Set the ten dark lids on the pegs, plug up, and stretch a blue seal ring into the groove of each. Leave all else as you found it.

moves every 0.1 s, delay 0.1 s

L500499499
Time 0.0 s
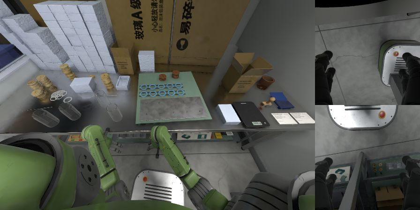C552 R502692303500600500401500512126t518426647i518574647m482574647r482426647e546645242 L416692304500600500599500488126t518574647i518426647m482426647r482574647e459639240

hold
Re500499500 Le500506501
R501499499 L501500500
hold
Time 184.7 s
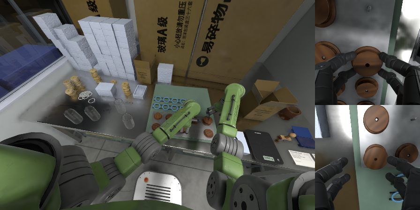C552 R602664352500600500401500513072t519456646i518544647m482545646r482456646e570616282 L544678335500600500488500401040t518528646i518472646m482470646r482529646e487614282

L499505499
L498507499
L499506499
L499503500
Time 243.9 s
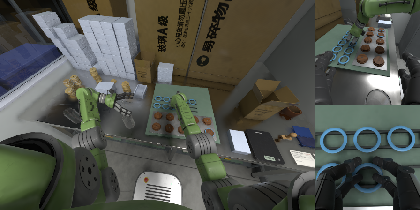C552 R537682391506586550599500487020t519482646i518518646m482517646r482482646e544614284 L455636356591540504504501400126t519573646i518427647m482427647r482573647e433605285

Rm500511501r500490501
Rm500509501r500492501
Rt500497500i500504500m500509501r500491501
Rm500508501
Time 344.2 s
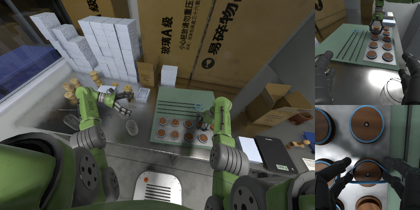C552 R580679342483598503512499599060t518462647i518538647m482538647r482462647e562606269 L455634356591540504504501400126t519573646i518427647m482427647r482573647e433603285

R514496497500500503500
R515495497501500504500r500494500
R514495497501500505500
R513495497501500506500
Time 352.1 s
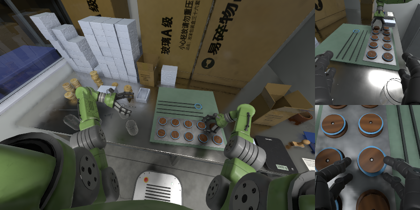C552 R588678339443582507512500599060t518462647i518538647m482538647r482462647e579606275 L455634356591540504504501400126t519573646i518427647m482427647r482573647e433603285

R495499496
R496496497
R498495498
R499494498
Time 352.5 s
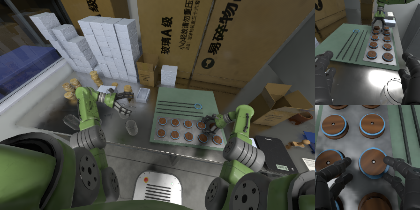C552 R586678338443582507512500599060t518462647i518538647m482540647r482462647e577607274 L455634356591541504504501400126t519573646i518427647m482427647r482573647e433603285

R499494498m500498500
R500494499
R502493501
R505493503
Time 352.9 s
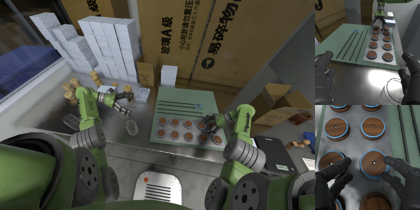C552 R586676338443582507512500599060t518462647i518538647m482538647r482462647e577606273 L455634356591540504504501400126t519573646i518427647m482427647r482573647e433603285

R510495506500500501500
R514498508500500502500
R511500506
Re500523499
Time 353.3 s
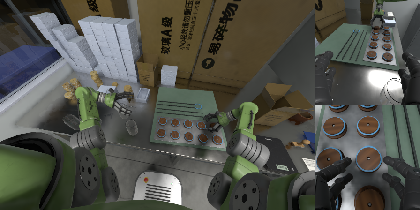C552 R590674341442581507512500599060t518462647i518538647m482538647r482462647e581604277 L455634356591540504504501400126t519573646i518427647m482427647r482573647e433603285

Re496524495
Re495524495
Re496524495
Re496523495
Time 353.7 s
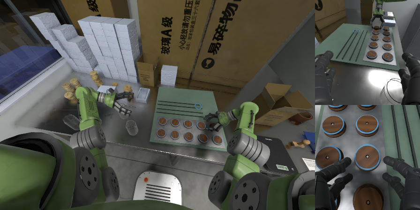C552 R591675341442581507512500599060t518462647i518538647m482538647r482462647e582604278 L455634356591540504504501400126t519573646i518427647m482427647r482573647e433603285

hold
R500499499
R494499502
R484499508
R476499513
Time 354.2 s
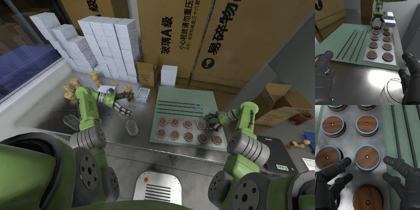C552 R590675341442581507512500599060t518462647i518538647m482538647r482462647e581604278 L455634356591541504504501400126t519573646i518427647m482427647r482573647e433603285

R473499514501500499500
R473500514
R473499514500501499500
R474499514
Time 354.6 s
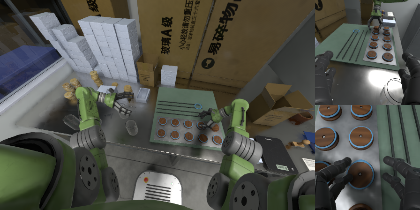C552 R580675347443582507512500599060t518462647i518538647m482538647r482462647e576604279 L455634356591540504504500400126t519573646i518427647m482427647r482573647e433603285

R474499514
R479504511
R489511505
R499513500
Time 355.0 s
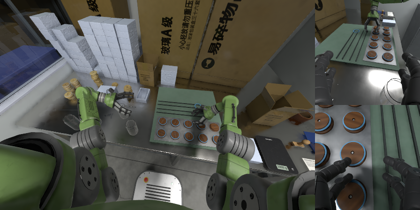C552 R569675353443582507512500599060t518462647i518538647m482538647r482462647e572605281 L455634356591540504504501400126t519573646i518427647m482427647r482573647e433603285

R506508498
R508500498
R506497498
R504495498
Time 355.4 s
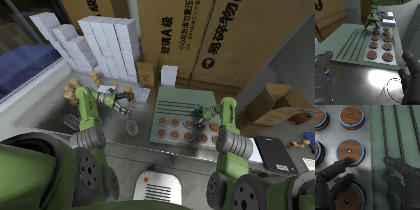C552 R570679353443582507512500599060t518462647i518538647m482538647r482462647e573606282 L455634356591540504504501400126t519573646i518427647m482427647r482573647e433603285

R503494498
R502494499
R501494499
R499493499r500501499
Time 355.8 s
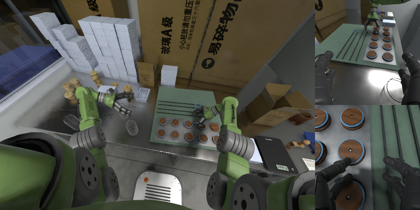C552 R571677353443582507513500599060t518462647i518538647m482538647r482462647e573606282 L455634356591540504504501400126t519573646i518427647m482427647r482573647e433603285

R496493499
R500494496
R512497490
R522499486
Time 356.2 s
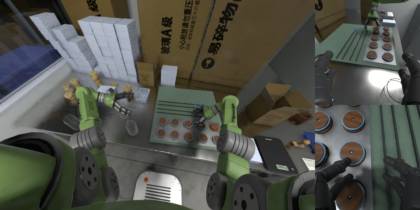C552 R571675353443582507512500599060t518462647i518538647m482538647r482463646e572604281 L455634356591540504504501400126t519573646i518427647m482427647r482573647e433603285

R525500484500500501500
R525500484
R525500484
R525499484
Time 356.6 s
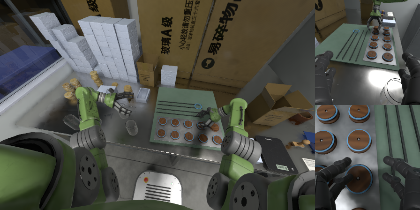C552 R580674347442581507512500599060t518462647i518538647m482538647r482463646e576604279 L455634356591540504504501400126t519573646i518427647m482427647r482573647e433603285

R525499484500500501500
R519499488
R509500493
hold
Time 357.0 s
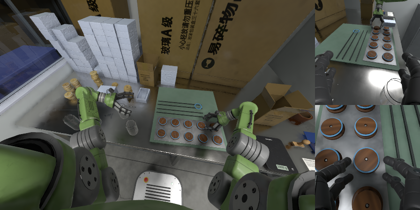C552 R590674341441581508513500599060t518462647i518538647m482538647r482463646e581604277 L455634356591540504504501400126t519573646i518427647m482427647r482573647e433603285

hold
hold
hold
R499491503499503498500t500503500i500497500m500497500r500502501
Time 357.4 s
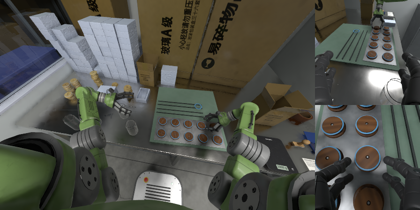C552 R591675341441581507512500599060t518462647i518538647m482538647r482463646e581604277 L455634356591540504504501400126t519573646i518427647m482427647r482573647e433603285

R499484508498507496500t500509500i500491500m500491500r500508501
R497486516496514492500t500512500i500488500m500488500r500512501
R495492523494520488500t500513500i500488500m500488500r500512500
R494496528493523487500t500513500i500488500m500487500r500513500
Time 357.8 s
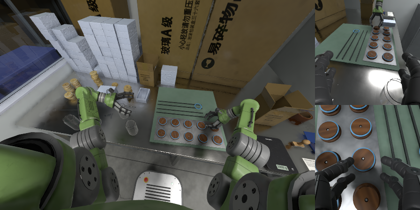C552 R590670345447584511523502597045t518470647i518531647m482531647r482469647e579602277 L455634356591541504504501400126t519573646i518427647m482427647r482573647e433603285

R494497529493524487500t500513500i500487500m500487500r500513500
R495498529493525487500t500506500i500489500m500489500r500511500
R495498529494526488500t500505500i500494500m500494500
R495498530497527490500t500504499i500496499m500496499r500504499
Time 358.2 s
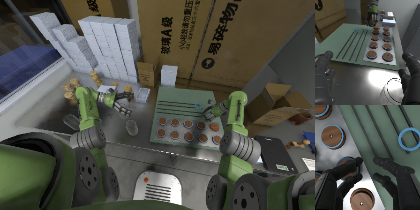C552 R589670357469594515555505583016t518485647i518517647m482517647r482483647e572601279 L455634356591540504504501400126t519573646i518427647m482427647r482573647e433603285

R496499530499527493500t500509497i500491496m500490496r500510496
R497499530502528495500t501500500i500498500m500499500r500501500
R497499530504528497500
R498500529507527499500
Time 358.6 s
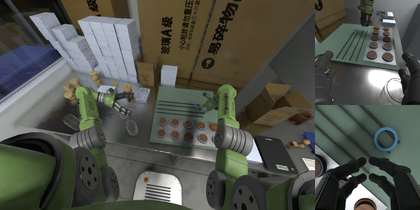C552 R587670370486597521583500556003t518491645i518510645m482509645r482491645e569600285 L455634356591540504504501400126t519573646i518427647m482427647r482573647e433603285

R498500527510527501500t500499500
R499501525512527503500i500501500r500499500
R499501525513526504500
R499501525514525503500
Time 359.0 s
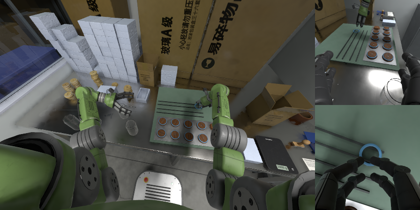C552 R587670382496594535598496520009t519487646i518512647m482513647r482488647e566601287 L455634356591540504504501400126t519573646i518427647m482427647r482573647e433603285

R499502523513523503500
R499501514509515502500
R500500504
R501500499501501500500
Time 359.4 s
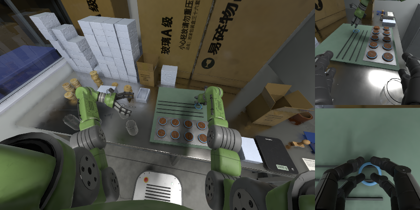C552 R586670392506587550599500489010t519487646i518513647m482513647r482487647e563604287 L455634356591540504504501400126t519573646i518427647m482427647r482573647e433603285

hold
R501501499
R502509498
R504518498499501500500
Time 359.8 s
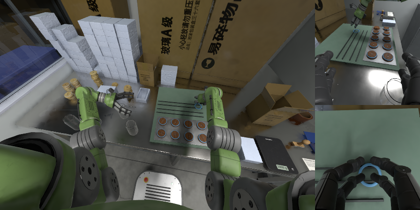C552 R587670392506586550599500488010t519487646i518513647m482513647r482487647e563605287 L455634356591540504504501400126t519573646i518427647m482427647r482573647e433603285

R504520498
R503517499
R502515498
R501513498
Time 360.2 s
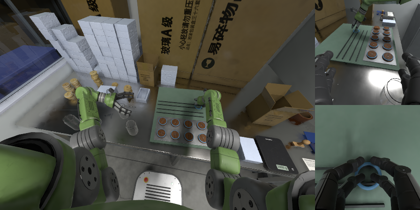C552 R588678392506587549599500487010t519487646i518513647m482513647r482487647e564607288 L455634356591540504504500400126t519573646i518427647m482427647r482573647e433603285

hold
R500502499
hold
Re499517496
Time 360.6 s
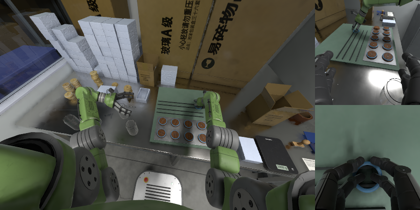C552 R588681392507587550599500487010t519487646i518513647m482513646r482488646e564608289 L455634356591540504504501400126t519573646i518427647m482427647r482573647e433603285

hold
hold
Rt500497500i500503500m500504500r500496500
Rt500495500i500505500m500507500r500493500
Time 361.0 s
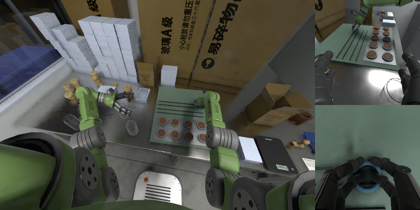C552 R588681393507587549599500487010t519487646i518513647m482513646r482487646e564609289 L455634356591540504504501400126t519573646i518427647m482427647r482573647e433603285

Rt500495500m500508500r500492500
Rm500508501r500491501
Rt500497500i500503500m500509501r500491501
Rt500495500i500506500m500512501r500488501
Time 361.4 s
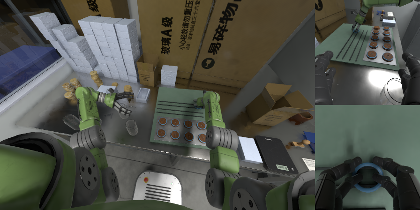C552 R588681392507587549599500487020t519482646i518518647m482517645r482482645e564609289 L455634356591540504504501400126t519573646i518427647m482427647r482573647e433603285

Ri500505500m500512501r500489501
Rr500490502
Rt500496500i500504500m500509501r500491502
Rt500497500r500492502
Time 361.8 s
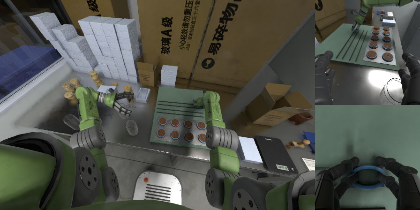C552 R588681392507587549599500487029t519477646i518523647m482526646r482475646e564609289 L455634356591540504504501400126t519573646i518427647m482427647r482573647e433603285

Rt500496500i500504500m500508501r500490501
Ri500503500r500490501
Rt500496500i500504500m500507501r500489501
Rm500507501r500490501
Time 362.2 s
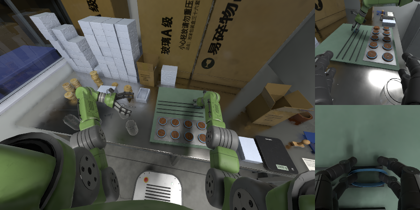C552 R588681393506587549599500487038t519473646i518527647m482530646r482471646e564609289 L455634356591540504504501400126t519573646i518427647m482427647r482573647e433603285

Rt500496500i500504500m500508501r500489501
Rt500497500i500504500m500509501r500489501
R500501498t500497500i500504500m500509501r500489501
R500498498t500497500i500503500m500510501r500489501
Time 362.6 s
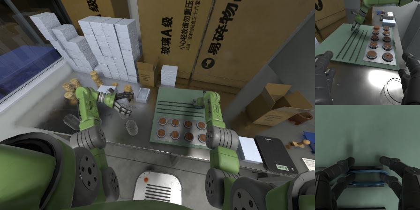C552 R588681393507587549599500487047t519469646i518531647m482533646r482466646e564609289 L455634356591540504504501400126t519573646i518427647m482427647r482573647e433603285

R500495498t500497500i500503500m500510501r500489501
R500489499t500496500i500504500m500510500r500490500
R500484497500498500500i500504500m500510500r500491500
R502479489500490500500t500496500i500504500m500511499r500490499
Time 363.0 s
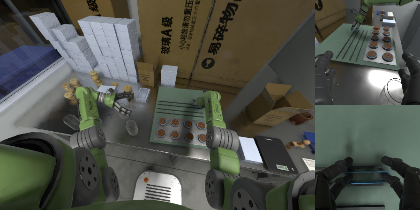C552 R588678392506587549599500487054t519465646i518535647m482537647r482461647e564608288 L455634356591540504504500400126t519573646i518427647m482427647r482573647e433603285

R504479478498481500500
R506485466497471499500r500492500
R507494459496463499500m500508500r500493500
R508500455494460498500r500494500
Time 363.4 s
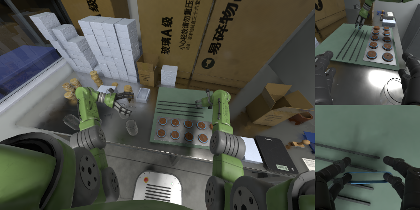C552 R590671382493588547598499518060t519462646i518538647m482540646r482459647e566607282 L455634356591540504504501400126t519573646i518427647m482427647r482573647e433603285

R508501456493459496500m500507500
R507502456492460494500m500506500r500495500
R506502456492460491500m500506501r500495500
R505502455491461489500r500496500
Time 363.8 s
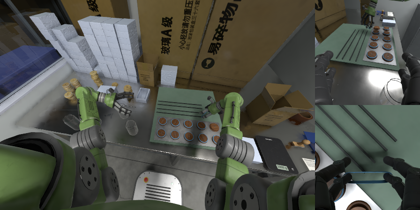C552 R592672364477593529573496569060t519462646i518538647m482540646r482460646e570606277 L455634356591540504504500400126t519573646i518427647m482427647r482573647e433603285

R504503455490462487500m500505501
R504504455490462486500r500496501
R504504458491465486500m500505500
R503502473494477491500m500505500
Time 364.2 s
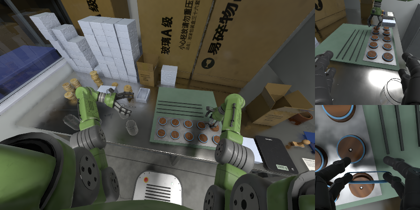C552 R594674345486599507526497596060t519462646i518538647m482539647r482462647e569607273 L455634356591540504504501400126t519573646i518427647m482427647r482573647e433603285

R501500489
Rm500505500
R500500499499500500500m500504500
hold
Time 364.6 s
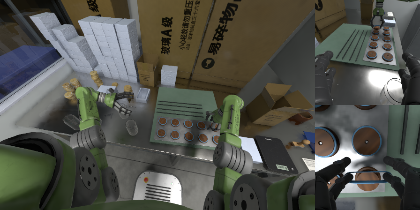C552 R595674341491600502513500599060t519462646i518538647m482539647r482462647e566608270 L455634356591540504504500400126t519573646i518427647m482427647r482573647e433603285

R500501499
R500506499r500495500
R499513498500499499500
R500516498
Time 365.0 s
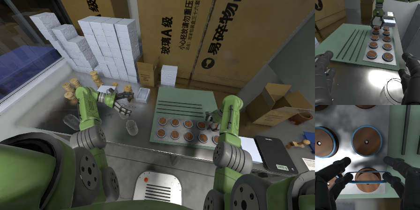C552 R595676340491600501513500599060t519462646i518538647m482538647r482462647e567608271 L455634356591540504504501400126t519573646i518427647m482427647r482573647e433603285

R500514499500500500500
R503507499
R505502498
R507499498500500501500r500494500
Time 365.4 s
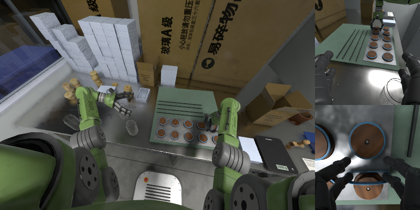C552 R596681340491600501512500599060t519462646i518538647m482538647r482462647e567610271 L455634356591540504504501400126t519573646i518427647m482427647r482573647e433603285

R507498498500500502500m500505500
R508497498501500502500
R509497498501500502500
R510497498500500502500
